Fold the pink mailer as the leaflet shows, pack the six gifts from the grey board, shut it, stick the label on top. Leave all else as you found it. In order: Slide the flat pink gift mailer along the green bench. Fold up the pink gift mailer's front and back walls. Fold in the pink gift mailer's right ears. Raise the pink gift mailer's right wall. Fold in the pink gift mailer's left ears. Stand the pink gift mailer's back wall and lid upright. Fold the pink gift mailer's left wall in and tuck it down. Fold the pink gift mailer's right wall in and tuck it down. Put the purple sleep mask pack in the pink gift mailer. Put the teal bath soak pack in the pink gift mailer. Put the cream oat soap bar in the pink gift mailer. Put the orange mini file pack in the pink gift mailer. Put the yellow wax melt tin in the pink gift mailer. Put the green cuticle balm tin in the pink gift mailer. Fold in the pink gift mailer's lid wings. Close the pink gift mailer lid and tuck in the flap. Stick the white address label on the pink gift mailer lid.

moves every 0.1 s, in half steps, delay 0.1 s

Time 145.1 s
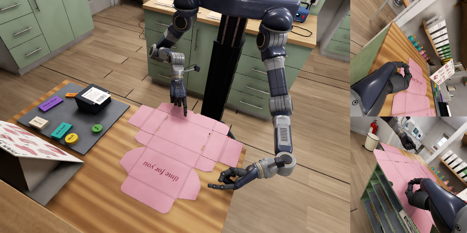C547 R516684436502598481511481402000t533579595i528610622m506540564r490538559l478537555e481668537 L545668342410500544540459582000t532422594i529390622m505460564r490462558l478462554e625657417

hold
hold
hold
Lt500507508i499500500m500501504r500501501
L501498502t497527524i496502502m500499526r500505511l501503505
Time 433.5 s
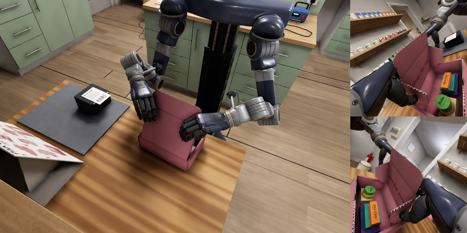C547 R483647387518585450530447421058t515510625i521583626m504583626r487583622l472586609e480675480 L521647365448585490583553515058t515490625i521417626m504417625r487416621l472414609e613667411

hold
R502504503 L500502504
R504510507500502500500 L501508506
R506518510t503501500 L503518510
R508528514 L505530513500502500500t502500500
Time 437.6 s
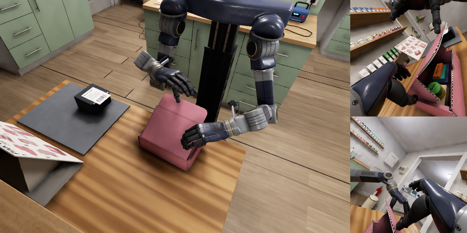C547 R516629396552561441541421454096t514488623i522606624m504606625r487607621l472604602e488678483 L524658362453588495588547510055t515489625i521420625m504417625r487416621l472414609e613668412

R511538519t502499500 L455484431504538466500
R509538520 L439490452499538466500
R508542518t502499500 L416500490492534470500
R507544517 L397510528488530475500
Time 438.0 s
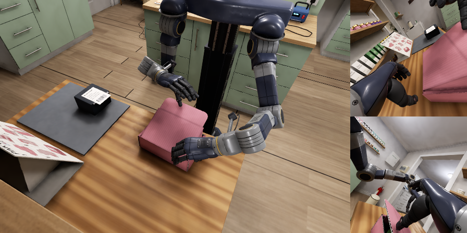C547 R519638400552562441541421454096t514489623i522606624m504606625r487607621l472604602e496680493 L516655346477597508596524484058t515490625i521417625m504417625r487416621l472414609e598644387

R506544515t503498499 L392526549486526478500
R505542513 L400536551485524481500
R505532509 L428550543488518486500
R503520505 L458562531492510493500
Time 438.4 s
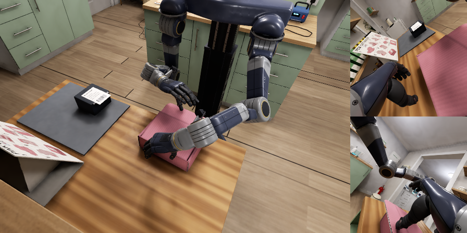C547 R520648403552561441541421454096t516489623i522606624m504606625r487607621l472604602e503681501 L493660354496600502592504462058t515490625i521417625m504417625r487416621l472414609e577632385

L485560518496504497500
L499544510e503516505
Rt500498499 L503524505
Rt500498499
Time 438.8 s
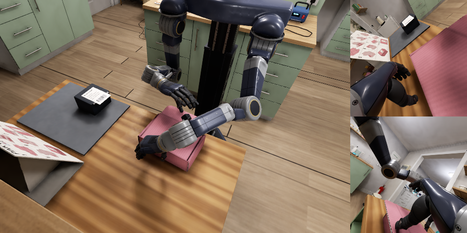C547 R520650403552562441541421454096t517488623i522606624m504606625r487607621l472604602e504681503 L488672358500600499590499457058t515490625i521417625m504417625r487416621l472414609e572635387

R502500503t501498499
Rt500499500
Rt501501500
hold
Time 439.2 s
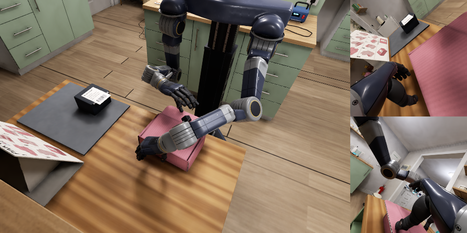C547 R520651403552562441541421454096t516488622i522606624m504606625r487607621l472604602e504681503 L488673359500600499591500457058t515490625i521417625m504417625r487416621l472414609e573636387

Rt501502500
Rt500502500
Rt500503500
Rt501501500
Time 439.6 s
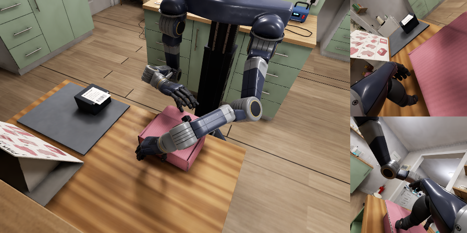C547 R520651403552562441541421454096t517490622i522606624m504606625r487607621l472604602e504681503 L488673359500600499591500458058t515490625i521417625m504417625r487416621l472414609e573636387

Rt501502501
Rt504500500
Rt501500500
hold
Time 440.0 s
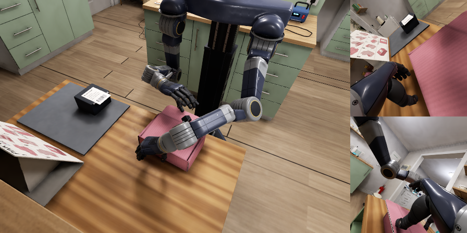C547 R520651403552562441541421454096t519493623i522606624m504606625r487607621l472604602e505681503 L488673359500600499591500458058t515490625i521417625m504417625r487416621l472414609e573636387

hold
R502506503t499499500 L504498507
R504514503t499499500 L507498512
R504526503t499499500 L512500516
R501534502t498499500 L514500520
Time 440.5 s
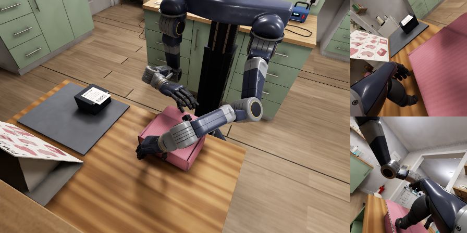C547 R520652403552562441541421454096t519493623i522606624m504606625r487607621l472604602e505681504 L488673360500600498591500457058t515490625i521417625m504417625r487416621l472414609e574637387

R499536498 L510498517
R497536495 L506498510
R497538495 L503500505
R500538496t498498499
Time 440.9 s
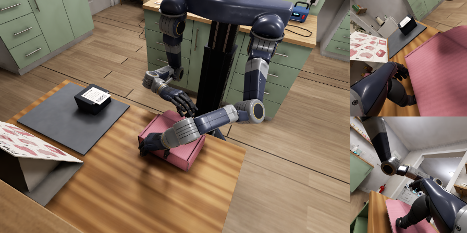C547 R520659403552562441541421454096t518494623i522606624m504606625r487607621l472604602e508681507 L490673363500600498591500457058t515490625i521417625m504417625r487416621l472414609e577639388

R503536498
R504534503
R505524504
R501514502t497495499
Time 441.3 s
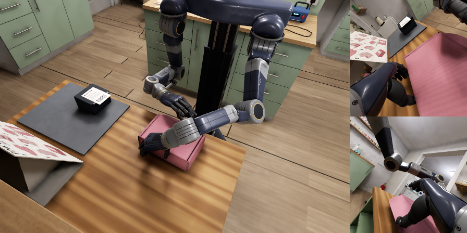C547 R520666403552562441541421454094t518497623i522606624m504606625r487607621l472604602e510680509 L491673363500600499591500458058t515490625i521417625m504417625r487416621l472414609e577639388

R497500495
R491484489t496499500
R489474485
R488468484t494502500
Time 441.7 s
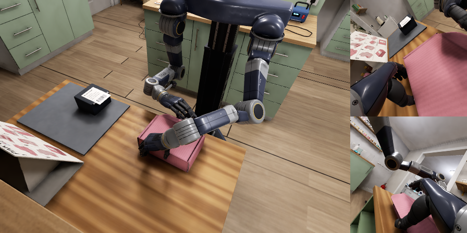C547 R520667402553562442541421453096t520491622i522606624m504606625r487607621l472604602e509680508 L490673362500600498591500458058t514490625i520417625m504417625r487416621l472414609e577639388

R490466483t492502500
R490466483t491503500
R488466484t490502500 Lt502500499i502500500
R488468484
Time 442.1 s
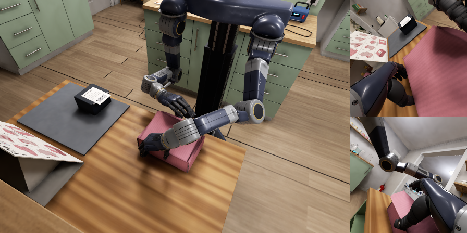C547 R518661399553562442540421453096t520490622i522606624m504606625r487607621l472604602e505681503 L490673362500600499591500458058t514490625i520417625m504417625r487416621l472414609e577639388

R486472480t492502500 Lt503501500
R486478478t493502500
R488484484t493502500 Li502500500
R491490489
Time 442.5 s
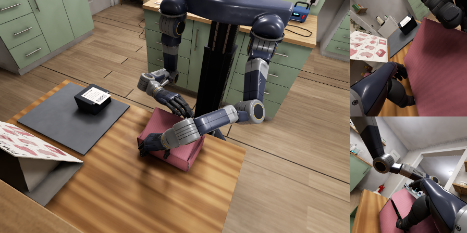C547 R515655395552562442541421453096t515492622i522606624m504606625r487607621l472604602e500681497 L490673362500600499591500458058t515490624i521417625m504417625r487416621l472414609e577639388

R496494493
hold
Rt497500500
Li501500501
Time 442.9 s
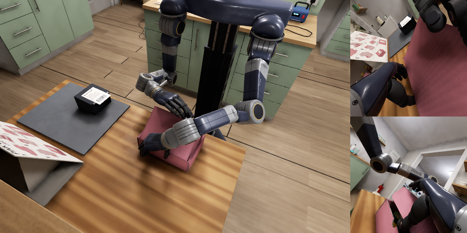C547 R515654393552562441541421453096t513492623i522606624m504606625r487607621l472604602e498681495 L490673362500600499591500458058t516490624i521417625m504417625r487416621l472414609e577639388

Rt498500500
hold
Rt499501500
R500498500
Lt500501500
Rt499500500 Li501501499
hold
Lt501500500
Lt500499500
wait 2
Li501500500
Li500500501
Rt499501500
hold
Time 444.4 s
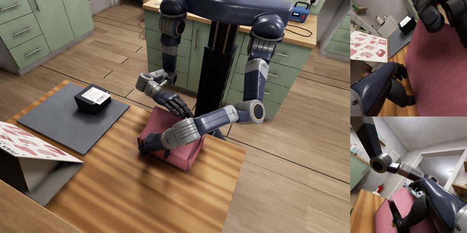C547 R514654393552562441541421454096t515492623i522606624m504606625r487607621l472604602e498681495 L490673363500600499591500458058t515490624i521417625m504417625r487416621l472414609e577639388

hold
Li500501499
hold
Rt498500500 Lt500501500i501500499
hold
Rt497501500
hold
hold
Li501499501
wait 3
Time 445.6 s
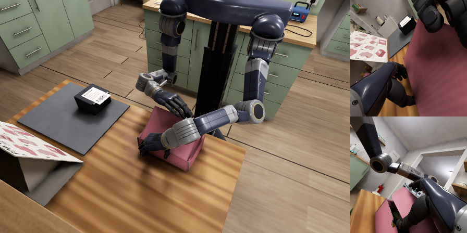C547 R514654393552562441541421454096t516492623i522606624m504606625r487607621l472604602e498681495 L490673363500600499591500458058t515490624i521416626m504417625r487416621l472414609e577639388

hold
Lt501500500
hold
Li501501500
R496500497500498500500
R494500494501494502500t497501500
R495502491506494506500
R499506489511496512500t496500500
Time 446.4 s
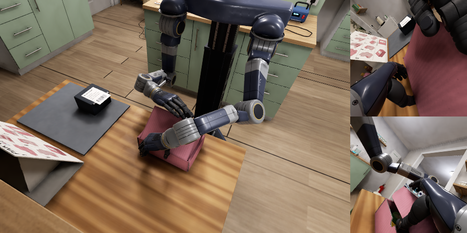C547 R514654392553563443542422454096t516493623i522606624m504606625r487607621l472604602e497681494 L490673363500600499591500458058t515490624i521417626m504417625r487416621l472414609e577639388

R505506488516496516500
R508506491518498520500
R509506492521500520500e464488465
R511508491522500522500
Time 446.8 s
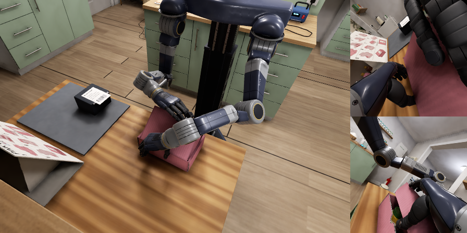C547 R515656390546575453552434445096t516492623i522608623m504606625r487607621l472604602e492680487 L490673363500600499591500458058t515490624i521417626m504417625r487416621l472414609e577639388

R509512492522500522500i498497501m500499501 Lt500499501
R509514492524500523500i498495502 Lt502499501i500500499
R510514494524502523500i497495502
R508512498523506521500t495501500i496495502m500498501 Lt506499500
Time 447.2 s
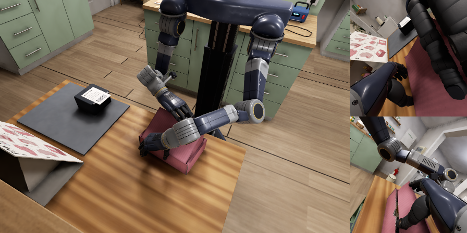C547 R517658389533588466561452437096t516492623i524608624m504607625r487607621l472604602e485677480 L490673362500600498590500457058t510490625i522418625m504417625r487416621l472414609e577639388

R506510503520512519500 L502500503t508499500i500499501
R503512510515518514500i495496501 L499496498t509500500
R500520512510518510500t501498500i494497501m500498500 L496484489500496500500t509501500
R498530513507516505500t503496500 L494468481498494501500t508501500
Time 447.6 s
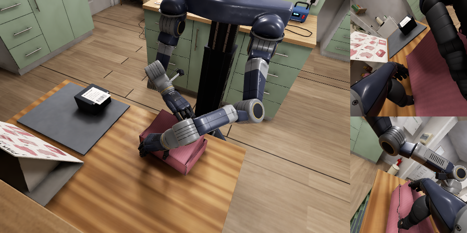C547 R518660391521594474559466427096t512492623i524606624m504608625r487607621l472604602e483675475 L490673362500600499590500457056t513488624i521416626m504417625r487416621l472414609e576638387

R498532513t503496500i494496501m501497500 L498436480498492501500t506502500
R500534512 L510410485501494502500
R500534509i498499500m501499500 L541408491503490505500t500502500
R501534506i499500500 L574426493502486508500t496501500e566504483
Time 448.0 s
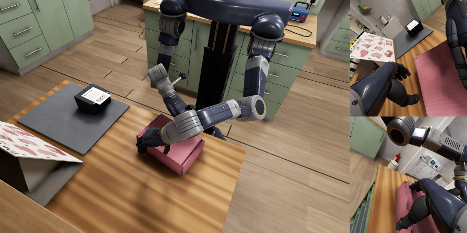C547 R517667393519595474556468423096t515488623i518603625m504606625r487607621l472604602e487678481 L491658357498600499592501462058t520489624i521416626m504417625r487416621l472414609e574632385

R503524505 L604450490503482510500t495500500e592526492
R504510503i500502499 L620470490506480510500e599540504
R501490502m500499500 L617480492506482510500e593542514
R501468502i501502499 L603484495505484509500
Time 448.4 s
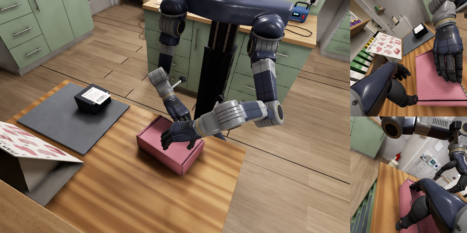C547 R518671394519595474555468423096t515488623i517603625m504606625r487607621l472604602e490679485 L514648355491600501596509475058t515490624i521416626m504417625r487416621l472414609e593637384

R501442502i503504499m500501500 L569490496506488506500
R501428502 L534494499504494503500
R499438503 L512498500
R497458504
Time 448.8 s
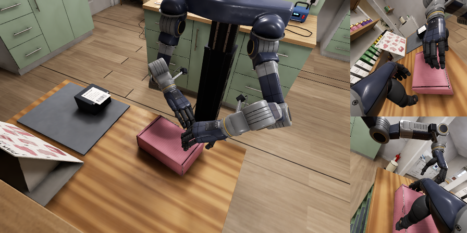C547 R518659393518595475556469423096t515488623i520605624m504606625r487607621l472604602e485676477 L527646354486599502597514483058t515490624i521416626m504417625r487416621l472414609e605643387

R499478503i501501500 L499498503
hold
hold
hold
hold
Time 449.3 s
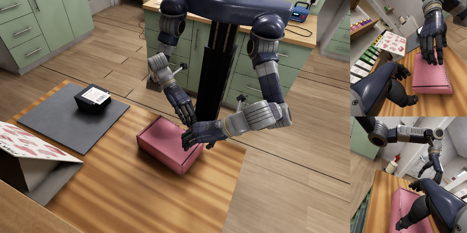C547 R518655394518595475556469423096t515488623i521605624m504606625r487607621l472604602e482674472 L527646354487599503597514482058t515490624i521416626m504417625r487416621l472414609e605642387

hold
L499500503
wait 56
R491482505504500503500t500506501i500497501m500497500r500497500l500498501 L506482503t500497500i500501500m500503500r500503500l500504500
R478468510508498507500t500516502i500489501m500489500r500489500l501492504 L518468504500502500500t500489500i500510500m500511500r500511500l500506500
R453466518517492514500t500516501i500488501m500488500r500488500 L544472505500506500500i500511500m500507500l500506500
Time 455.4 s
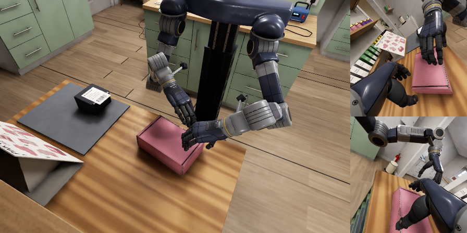C547 R517653394518595476556470423096t515489623i521604625m504605625r487606621l472604603e481673471 L527645354487599503597514482057t515489624i521417626m504418625r487417621l472415609e605642387

R426472528525488520500t500513500i500490499m500488500r500488500l500494503 L568484507500508500500t500496500i500505500m500505500r500505500l500506500
R408482533531486526500t500511500i500491499m500488500r500488500l500494503e420438465 L576502508500508500500t500501500i500502500r500502500l500505500
R400494538535484529500t500514500i500489500m500488500r500488500l500493503e395426488 L564514508500508500500t500497499i499504499m500503499
R395502541536486530500t500508500i500487500m500488500r500488500l500491502e385416512 L540512505500506500500t500498500i500502500m500502500
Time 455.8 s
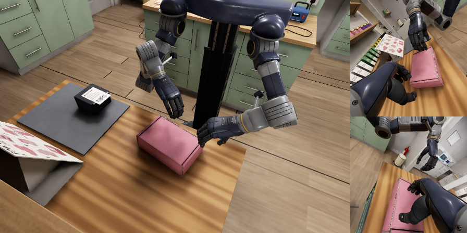C547 R502648399504600493565492424066t515508624i521589625m504589625r487590621l472595607e469662461 L540641355487599503596514477041t515481624i521425626m504426626r487426621l472424609e611642388

R393504542535486533500t500504500i500489500m500489500r500489500l500489501e390408525 L514504504t500497500i500503500
R395504541533484534500t500502500i500495500m500495500r500495500l500488500e402402534 Lt500494499i500503499m500502500
R396504540530484533500t500502500i500497500m500496500r500497500l500496500e414396539 Lt499500500i500499500m501500500
R397506542531484535500t500503500i500499500l500496500e426390544 Lt500502500i500498500m500499500
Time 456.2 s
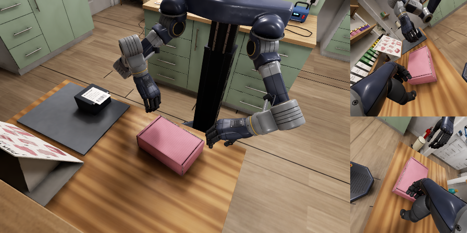C547 R477649409479596519570528435044t515516625i521575625m504576625r487576622l472581609e445642466 L545643356486599503596514475033t515477624i521430625m504428625r487427621l472425609e614644390

R397506542530486536500t500505499i500496499m500497499e440384548 Lm500499500
R399506541528486537500t500501500i500499500m499500500e455380546
R399506541526484538500i500501500m500501500e472382536
R399506541525484536500e485392531 Le497498499
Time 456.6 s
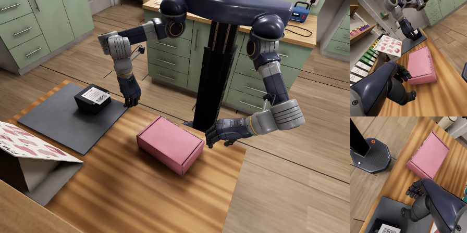C547 R453650418451580535564561453037t515521624i521573625m504573625r487575622l472577609e431617476 L545643356487599504596514475036t515479624i521428625m504427625r487427621l472425609e614644390

R405508540522486536500i500501500e497404523
R426506532517490530500e503424514
R453502522511492519500e506450506
R478500510505496509500e503480501
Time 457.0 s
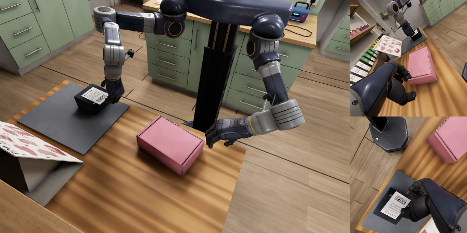C547 R431651426429557541549582471040t515519625i521574625m504575625r487575622l472577609e430596482 L545643356487599504596514475036t515479624i521428625m504427625r487427621l472425609e614644390

R495500503e501496497
R501500502500500500500
hold
hold
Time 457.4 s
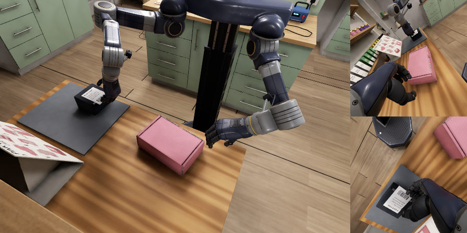C547 R428651427426553541547585474040t515519625i521574625m504575625r487575622l472577609e430593483 L545643356487599504596514475036t515479624i521428625m504427625r487427621l472425609e614644390

hold
L504498503
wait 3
R501514502
R501528502
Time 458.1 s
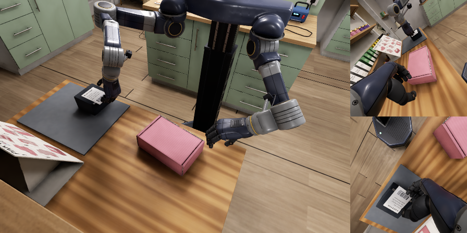C547 R428651427426553541547585474040t515519625i521574625m504575625r487575622l472577609e430593483 L545643356487599504596514475036t515479624i521428625m504427625r487427621l472425609e614644390

R501544502
R499554503
R494548506e497524499
R489536509e497516504
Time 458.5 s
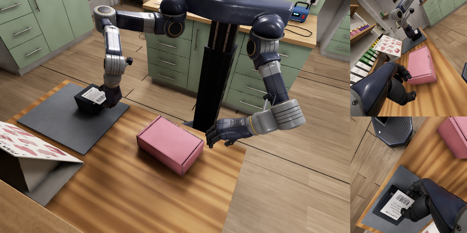C547 R428660428426553541547585474040t515519625i521574625m504575625r487575622l472577609e429598482 L545643356487599504596514475036t515479624i521428625m504427625r487427621l472425609e614644390

R490522510e498508505
R492510509
R496502505
hold
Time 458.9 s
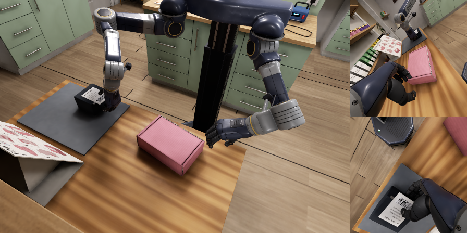C547 R426666429426553541546585474041t515519625i521574625m504575625r487575622l472577609e429600484 L545643356487599504596514475036t515479624i521428625m504427625r487427621l472425609e614644390

hold
Rt500505500i500496500m500496500r500496500l500496500
Rr500495500
Rt500505500i500496500m500495500r500495500l500495500
Rt500505500i500496500m500495500r500495500l500495500
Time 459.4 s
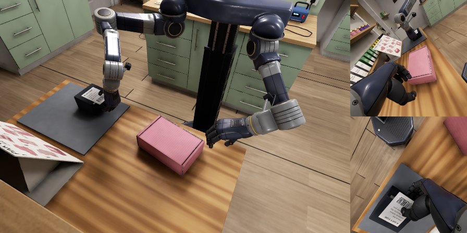C547 R425666429426553541547585474034t515523625i521572625m504572625r487572622l472574609e429600484 L545643356487599504596514475036t515479624i521428625m504427625r487427621l472425609e614644390

Rt500504500i500496500m500496500r500495500l500495500
Rt500504500i500496500m500495500r500495500l500495500
Rt500505500i500496500m500495500r500495500l500494500
Rt500505500i500496500m500495500r500495500l500494500
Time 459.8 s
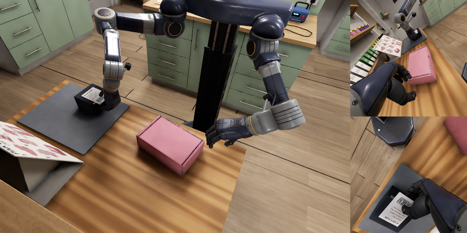C547 R425666429426553541547585474024t515528625i521567625m504566625r487566622l472568609e429600484 L545643356487599504596514475036t515479624i521428625m504427625r487427621l472425609e614644390

Rt500505500i500496500m500495500r500495500l500494500
Rt500505500i500496500m500495500r500495500l500494500
Rt500505500i500496500m500495500r500495500l500494500
Rt500505500i500495500m500495500r500495500l501494500
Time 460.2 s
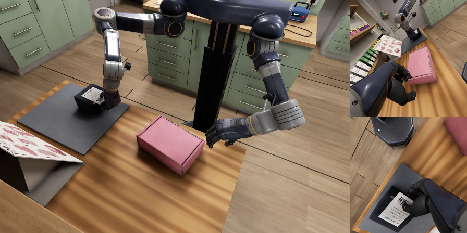C547 R425666429426553541547585474012t515534625i521562625m504560625r487560622l472560609e429600484 L545643356487599504596514475036t515479624i521428625m504427625r487427621l472425609e614644390

Rt500505500i500495500m500495500r500495500l501495500
Rt500505500i500495500m500495500r500495500
Rt500502500i500495500m500495500r500496500
Rt500500499i500495500
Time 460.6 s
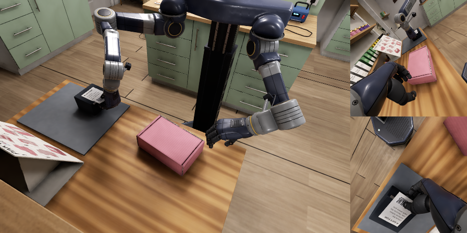C547 R425666429426553541547585474002t515538625i521556625m504555626r487553622l473553610e429600484 L545643356487599504596514475036t515479624i521428625m504427625r487427621l472425609e614644390

Rt500506498i500499499m500499499r500497500
Rt500512497i500499499m500500499l500499500
Rt501516495i500498498m500499498
Ri500495498m500497498
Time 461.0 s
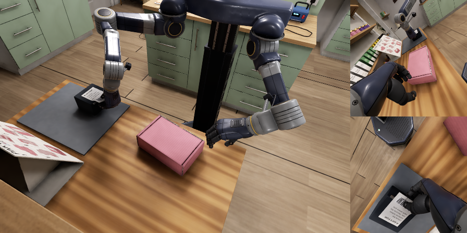C547 R425666429426553541546585474000t515539625i521554625m504553626r487550622l473553609e429600484 L545643356487599504596514475036t515479624i521428625m504427625r487427621l472425609e614644390

Rt501512496m500495498l500499500
R503496501i499494498
R501490502
R499482503l500499500
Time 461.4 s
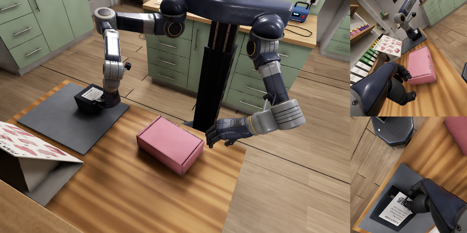C547 R425665429426553541546585474000t515541625i521554625m504554626r487549622l472551610e429600484 L545643356487599504596514475036t515479624i521428625m504427625r487427621l472425609e614644390

R497476504
R494470506
R491464508
R485458511
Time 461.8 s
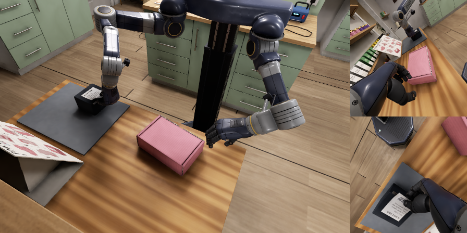C547 R424661430426553541547585474000t515542624i521553625m504553625r487549622l472551610e429598485 L545643356487599504596514475036t515479624i521428625m504427625r487427621l472425609e614644390

R482452513
R478446514
R478444514e500490516
R492442509500492500500e499502510
